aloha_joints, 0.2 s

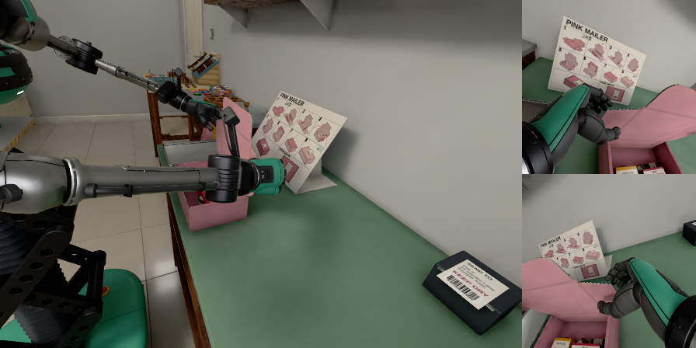R joints 57 71 -77 95 152 -11 -9, 556 -236 184, 19 85 -50, 98 -21 1, 43, tips 15 18 125, 21 76 125, 4 76 125, -12 76 122, -27 78 109. L joints 54 56 -73 102 30 -15 109, 558 88 183, 19 -85 -49, -98 -22 0, 44, tips 15 -18 124, 21 -76 125, 4 -76 125, -12 -77 122, -27 -79 109. Torso joints 316. Base. Camera 312 -688 457, 43 76 -49, 89 -44 9
[0.934, 0.975, -1.277, 1.785, 0.526, -0.253, 1.904, 0.45, 0.015, -0.018, 0.124, 0.021, -0.076, 0.125, 0.004, -0.076, 0.125, -0.012, -0.077, 0.122, -0.027, -0.079, 0.109, 0.992, 1.242, -1.351, 1.656, 2.646, -0.191, -0.162, 0.45, 0.015, 0.018, 0.125, 0.021, 0.076, 0.125, 0.004, 0.076, 0.125, -0.012, 0.076, 0.122, -0.027, 0.078, 0.109, 0.316, 0.000, 0.000, 0.000]

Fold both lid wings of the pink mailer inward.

[0.934, 0.975, -1.277, 1.786, 0.526, -0.253, 1.904, 0.35, 0.015, -0.023, 0.124, 0.021, -0.072, 0.125, 0.004, -0.071, 0.125, -0.012, -0.071, 0.122, -0.027, -0.075, 0.109, 0.991, 1.242, -1.351, 1.656, 2.647, -0.191, -0.162, 0.35, 0.015, 0.023, 0.125, 0.021, 0.071, 0.125, 0.004, 0.071, 0.125, -0.012, 0.072, 0.122, -0.027, 0.073, 0.109, 0.316, 0.000, 0.000, 0.000]
